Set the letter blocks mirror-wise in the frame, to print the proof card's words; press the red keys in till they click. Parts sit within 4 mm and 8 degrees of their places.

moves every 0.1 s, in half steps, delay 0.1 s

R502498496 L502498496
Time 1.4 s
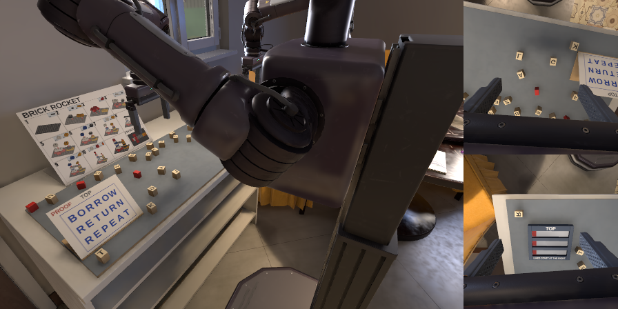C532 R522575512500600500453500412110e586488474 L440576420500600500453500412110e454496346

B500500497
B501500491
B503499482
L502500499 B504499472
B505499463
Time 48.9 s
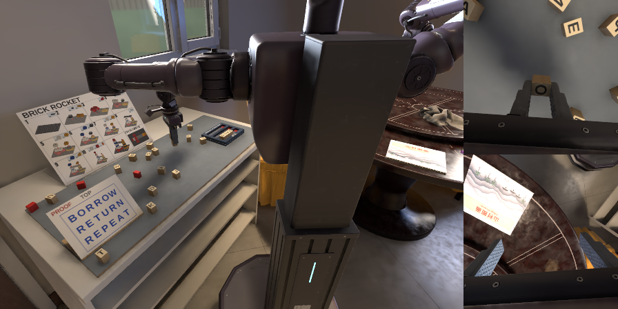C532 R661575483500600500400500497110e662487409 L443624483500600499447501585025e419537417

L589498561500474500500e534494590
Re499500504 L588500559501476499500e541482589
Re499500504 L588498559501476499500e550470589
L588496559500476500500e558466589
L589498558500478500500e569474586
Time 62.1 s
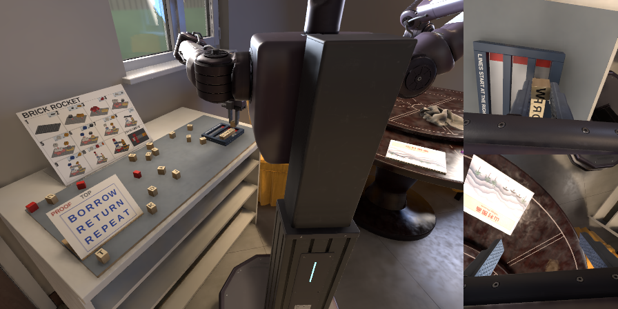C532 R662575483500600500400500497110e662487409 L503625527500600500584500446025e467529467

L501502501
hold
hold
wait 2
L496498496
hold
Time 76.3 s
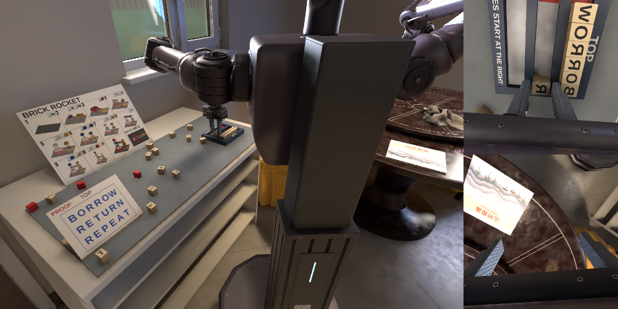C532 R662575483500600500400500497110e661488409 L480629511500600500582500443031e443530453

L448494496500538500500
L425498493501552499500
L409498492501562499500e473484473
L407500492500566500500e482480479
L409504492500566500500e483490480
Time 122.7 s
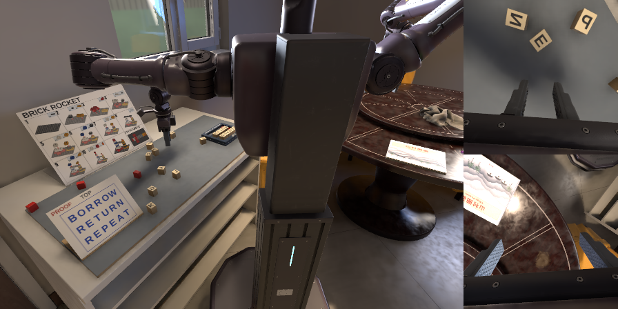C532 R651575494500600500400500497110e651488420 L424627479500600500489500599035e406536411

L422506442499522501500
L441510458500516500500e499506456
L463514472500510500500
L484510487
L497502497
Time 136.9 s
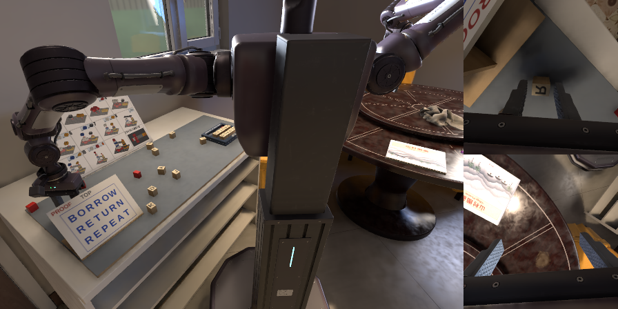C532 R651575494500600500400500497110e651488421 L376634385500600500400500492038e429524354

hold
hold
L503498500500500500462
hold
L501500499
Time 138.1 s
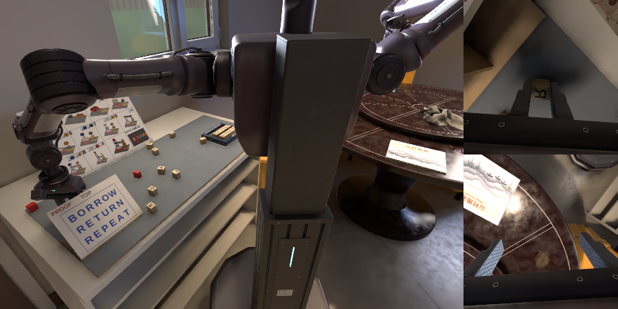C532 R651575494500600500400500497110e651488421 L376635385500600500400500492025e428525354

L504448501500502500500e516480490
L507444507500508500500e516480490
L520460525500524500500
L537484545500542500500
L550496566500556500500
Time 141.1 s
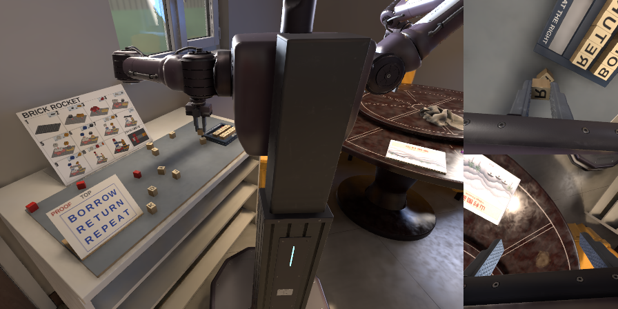C532 R651575494500600500400500497110e651487420 L466624509500600500595500467025e423536454

L540504554503546500500e555466558
L521508532501530501500e541476538
L509506511500514500500
L501500501501504499500
hold
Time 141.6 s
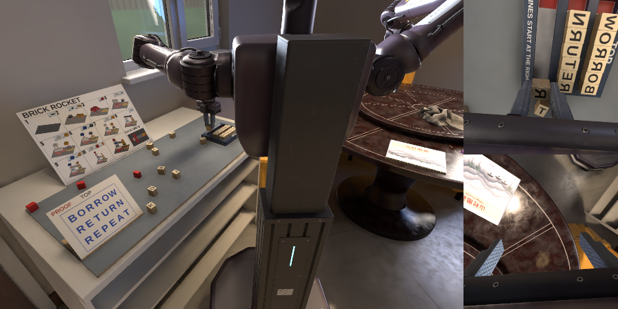C532 R652575494500600500400500497110e651488420 L473625518500600500583500445025e431530462

hold
hold
hold
hold
L497500497
hold
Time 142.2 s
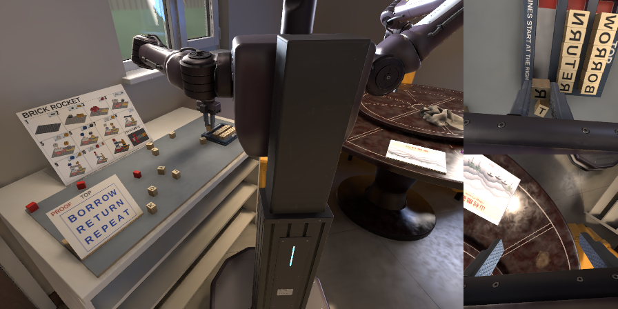C532 R651575494500600500400500497110e651488420 L472625518500600500583500445025e431530462

hold
hold
L500506497
L501514499
L501518499
L499518499
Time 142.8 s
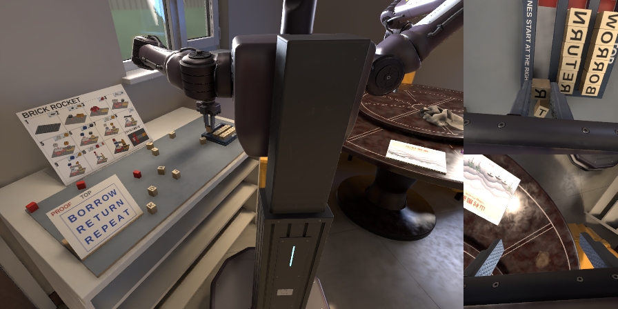C532 R651575494500600500400500497110e651488420 L473628518500600500583500445025e431532463

L497514497
L499508499
L499504499
L496502499
L496504496
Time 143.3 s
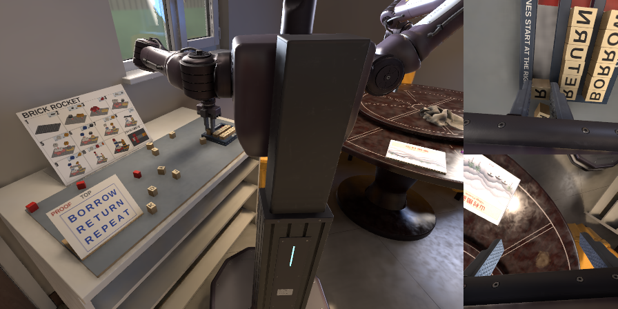C532 R651575494500600500400500497110e651488420 L472631518500600500583500445025e431533463

L497508494
L497512494
L497510494
hold
hold
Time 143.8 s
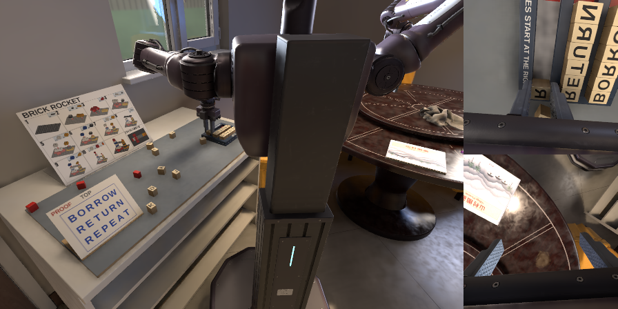C532 R651575494500600500400500497110e651488420 L472633517500600501583500445025e431534463

L499500496
hold
L499500496497500500510
L499500496497498500506
hold
L499500496500500500500
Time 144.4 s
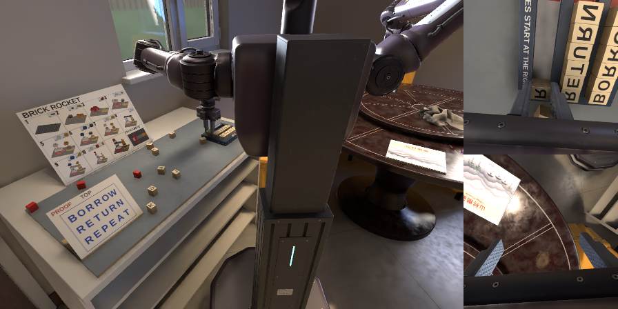C532 R652575494500600500400500497110e651488420 L472633517500600500584500445025e431534463

hold
hold
L500496500
L500482500
L499468499
L494470497500494500500
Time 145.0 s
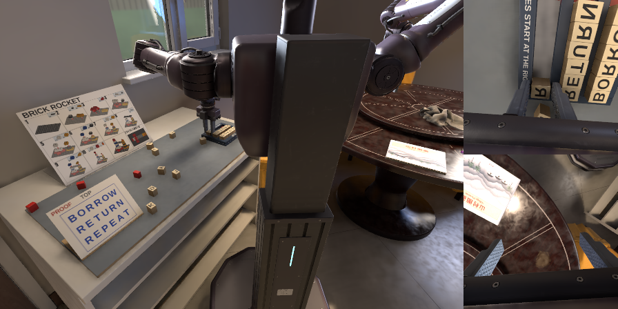C532 R651575494500600500400500497110e651488420 L472631517500600500583500445031e431533462

L484480499500484500507
L466490500500462500500
L448496501501440499500
L428500502500428500500
L414500502500422500500
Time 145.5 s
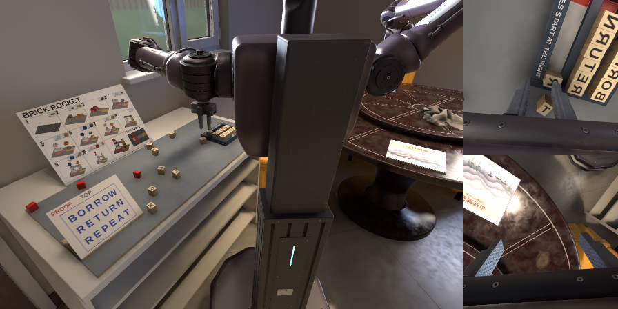C532 R652575494500600500400500497110e651488420 L465627517500600500595500470031e427533459

L411498502500420500500e479500476
L411498502500420500500e482504479
L412498503501420501500e482508482
L412502500501420501500e486508486
Re499502507 L418502503500422500500
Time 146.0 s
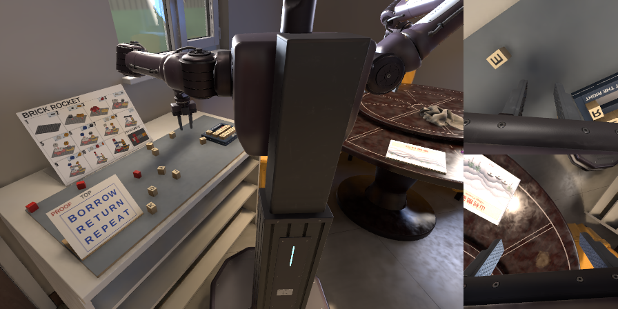C532 R651575494500600500400500497110e651488420 L441627518500600500589500545038e421535451

L428506502500426500500
L448512499499444501500
L470512501500464500500
L489508500501482501500
L497502497
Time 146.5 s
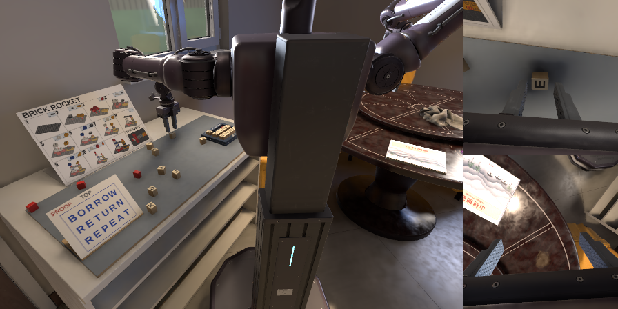C532 R651575494500600500400500497110e651488420 L424630519501600500547500588038e419538449

hold
hold
hold
hold
L503510497
L504522499499498499500e511504511
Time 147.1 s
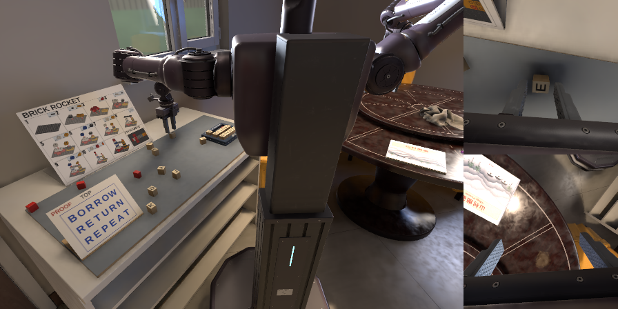C532 R651575494500600500400500497110e651488420 L423630519500600500547500588038e419538449

L501524499e511506514
L501518499e507508510
L500510497e506502508
Le504502504
hold
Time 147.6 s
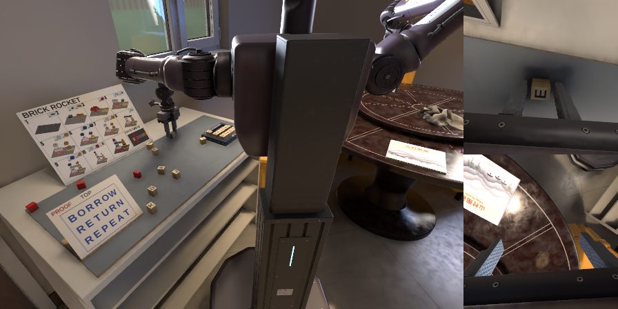C532 R651575494500600500400500497110e651488420 L424636519500600499546500589038e420539451

L501500496500500500462
hold
hold
hold
hold
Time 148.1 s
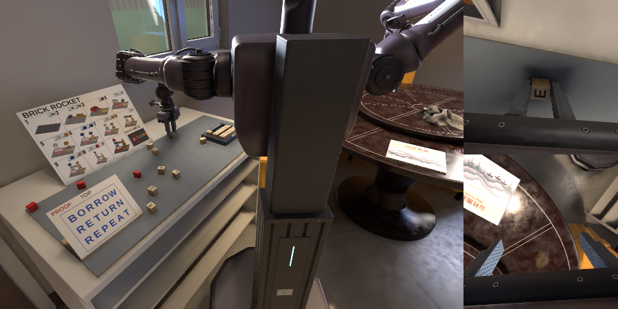C532 R651575494500600500400500497110e651488420 L424636519500600500546500589025e420539450

hold
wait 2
L500480497
L500462497
L503448500501502501500
L507444499500508500500e501464501
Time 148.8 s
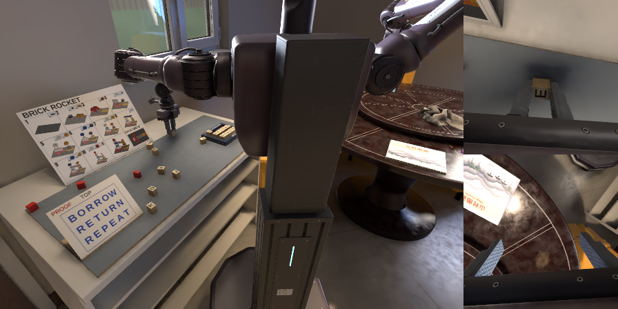C532 R651575494500600500400500497110e651488420 L424631519500600500546500589025e419537449

L521458499500524500500e510458510
L538482501500542500500e511470514
L558496501500558500500
L574498503500568500500
L582498503500572500500
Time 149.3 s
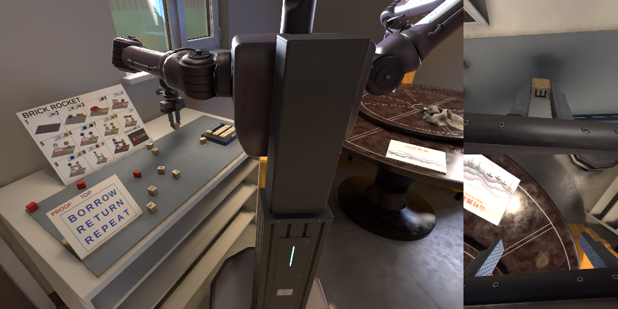C532 R651575494500600500400500497110e651488420 L432624520500600500571500571025e420530451

L583498501500572500500
L583498501500572500500
L582500503500572500500
L583500504499572499500
L582498503500570497500e540486537
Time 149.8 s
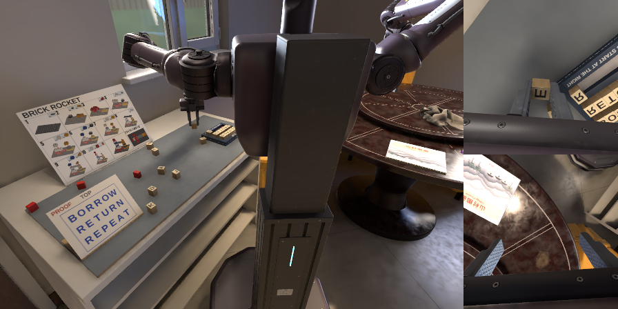C532 R651575494500600500400500497110e651488420 L455624521499600500600501508025e427528458

L574498503501568499500
L564500501501564499500
L544506499500548500500
L525508500500530500500
L511506500500514500500
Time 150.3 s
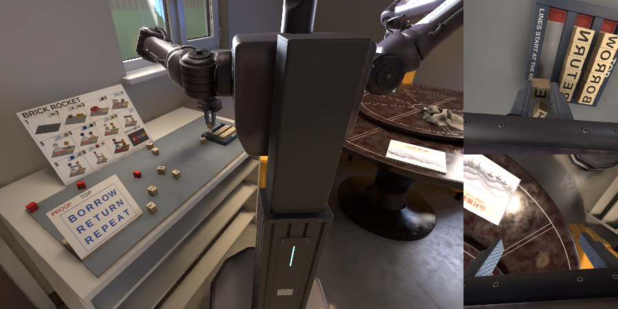C532 R652575494500600500400500497110e651488420 L474624522500600500587500450025e436525466

L501502499
hold
L497498497501500499500
hold
L499498499500500500500
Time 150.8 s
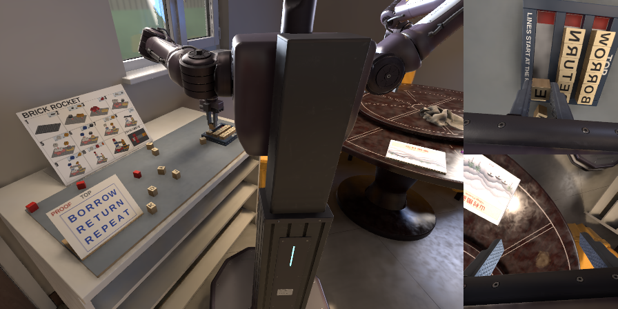C532 R651575494500600500400500497110e651488420 L475625522500600500583500445025e436525466

hold
L500502497
L499510496
L497516497
L497518497
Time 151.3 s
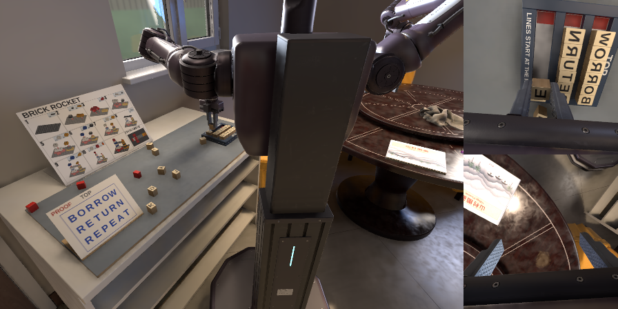C532 R652575494500600500400500497110e651488420 L476626522500600500583500445025e437526467

L497518497
L497514497
L500508497
L497504497
L496502499
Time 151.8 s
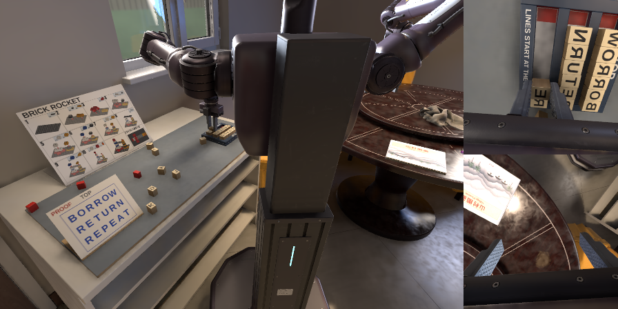C532 R651575494500600500400500497110e651488420 L475631522500600500583500445025e437528467

L496506496
L497510494
L497510494
L497508494
L499506496
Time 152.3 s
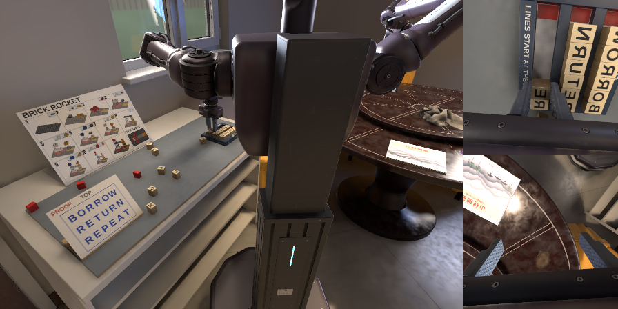C532 R651575494500600500400500497110e651488420 L475633521500600500583500445025e437529467

hold
hold
L499500496500500500510
L499500496500500500506
hold
hold
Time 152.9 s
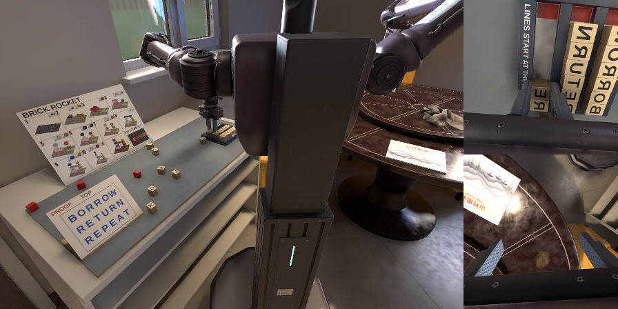C532 R652575494500600500400500497110e651488420 L475633521500600500583500445031e437529467

hold
hold
L500490500
L499474499
L494468497
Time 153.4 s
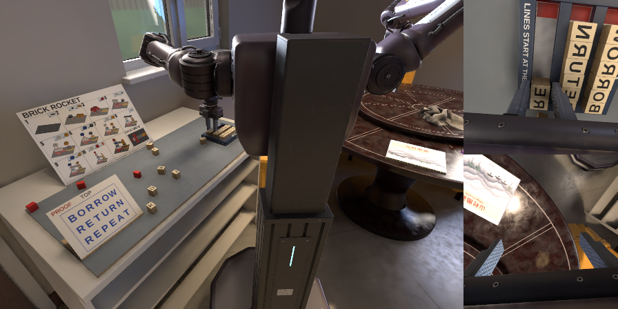C532 R651575494500600500400500497110e651488420 L475632521500600500583500445031e437529467

L490474496500498500500
L476486487500496500507
L453494479500494500500
L431498470500492500500
L417498462500490500500
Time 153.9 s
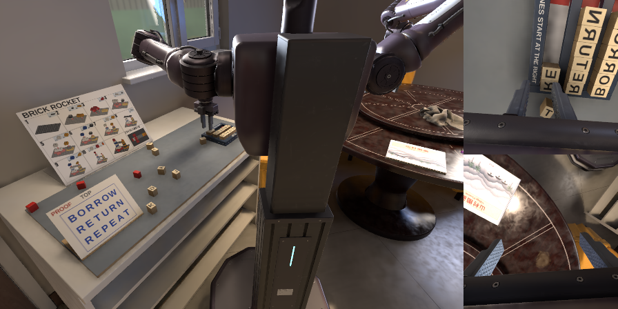C532 R652575494500600500400500497110e651488420 L467627518500600500585500448031e432527463

L409500458500486500500e453496448
L409500461500482500500
L411498459500480500500
L411498459500478500500
L409500461500476500500
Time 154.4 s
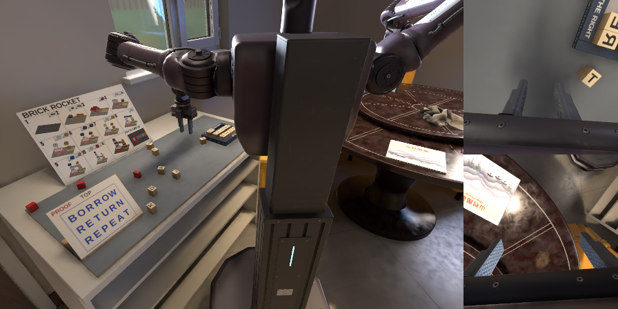C532 R651575494500600500400500497110e651488420 L443627507500600500592500462038e418527447

L409500461500478500500
L411498459500480500500
L411498459500482500500
L412500461499486501500
L419504465499488501500
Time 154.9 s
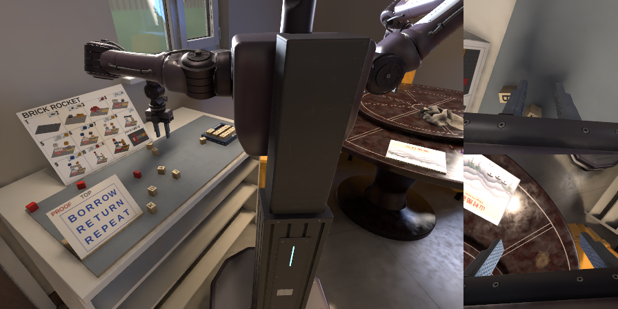C532 R651575494500600500400500497110e651488420 L417628496500600500598500481038e410530430

L435508472500492500500
L456514479500496500500
L476512487
hold
L501500499501498501500
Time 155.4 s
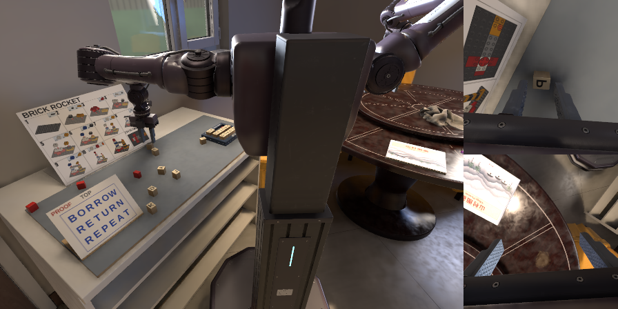C532 R651575494500600500400500497110e651488420 L404630491500600499599499486038e408533423

hold
hold
L503510497
L503522497
L503522497
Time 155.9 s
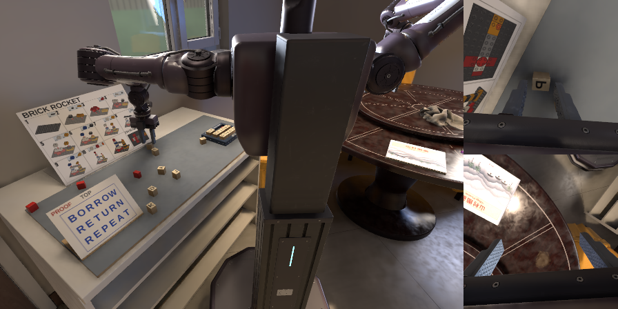C532 R651575494500600500400500497110e651488420 L405633491500600500599500487038e408533423

L503518497
hold
hold
L501498499500500500462
hold
hold
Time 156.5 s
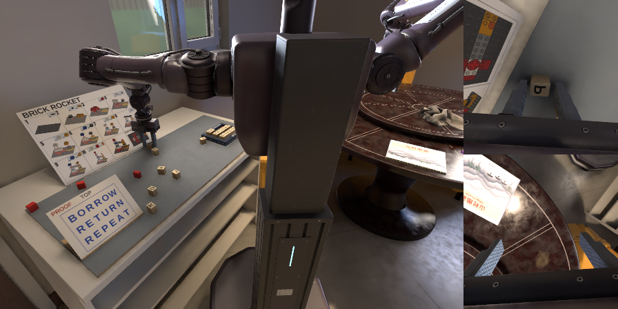C532 R651575494500600500400500497110e651488420 L405636491500600500599500487038e408534424

hold
hold
hold
hold
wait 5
L501480499
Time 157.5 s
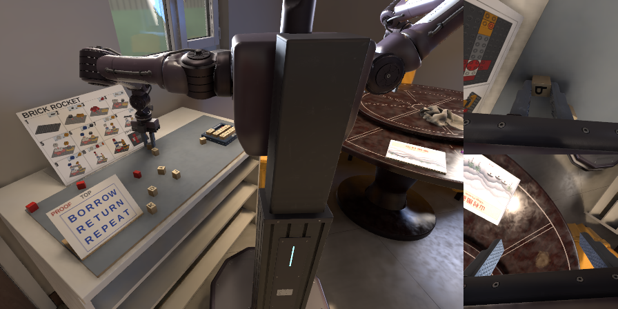C532 R651575494500600500400500497110e651488420 L405636491500600500599500487025e408534424

L501460499500498500500
L503446497500496500500
L508444500500492500500
L521460507500472500500
L537482517500452500500
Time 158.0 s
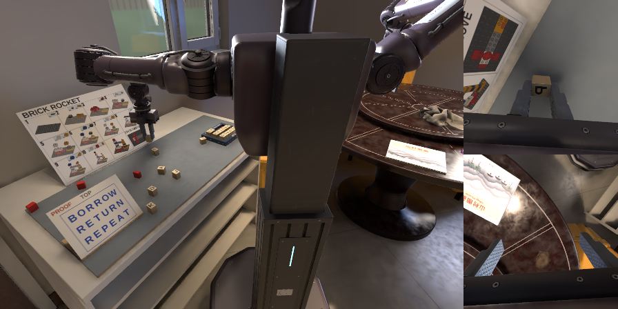C532 R651575494500600500400500497110e651488420 L406624491500600500600500493025e407533421

L554496525500438500500
L569498532500428500500
L576498534500424500500
L578498535500424500500
L578498535500422500500
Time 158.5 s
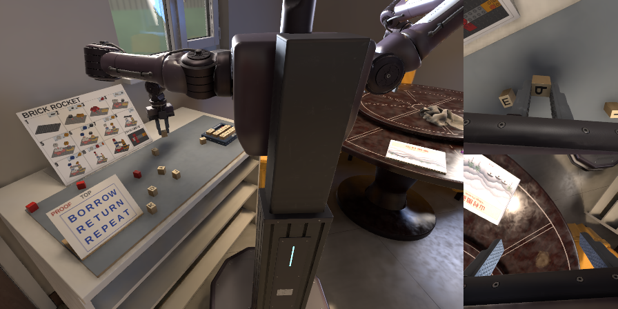C532 R651575494500600500400500497110e651488420 L423623500500600500584500554025e410532429

L578498535500422500500
L576500534500422500500e528496559
L576500534501422499500
L578498535501422499500e533496555
L576498534500424500500e540494559
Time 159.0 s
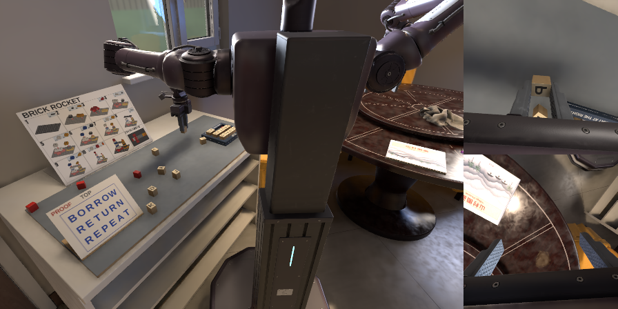C532 R651575494500600500400500497110e652487420 L445624510500600500526500597025e416531444

L576496537500424500500e545494559
L576498534500422500500e552490561
L576498534500422500500e551496556
L575498535500422500500e555494555
L568502531500424500500e554496548
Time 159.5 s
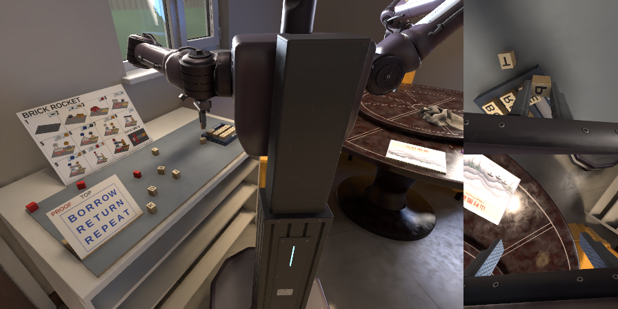C532 R651575494500600500400500497110e651488420 L466623520500600499454501589025e428529460

L558500527500430500500e547504538
L541504518501446499500e535506527
L524508510501466499500e527498518
L508506503500484500500
L501502499500494500500
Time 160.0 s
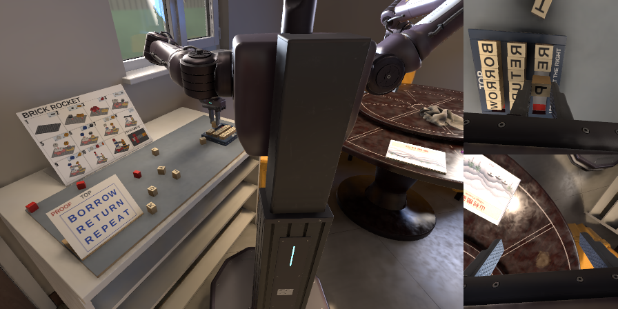C532 R652575494500600500400500497110e651488420 L479625526500600500417500556025e440529469

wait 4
L497498497
hold
L497498497
hold
hold
L497508497
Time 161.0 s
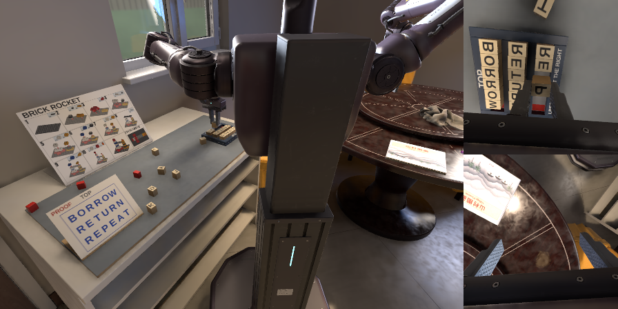C532 R651575494500600500400500497110e651488420 L478625526500600500416500555025e439529469

L496518499501500501500
L497522497
L499520496
L497512497
L497508497
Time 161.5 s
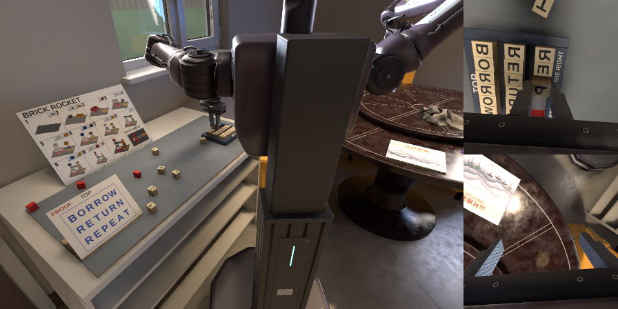C532 R652575494500600500400500497110e651488420 L478630526500600500416500555025e440531469

L496504499
L496502499
L497506497
L497510494
L497510494
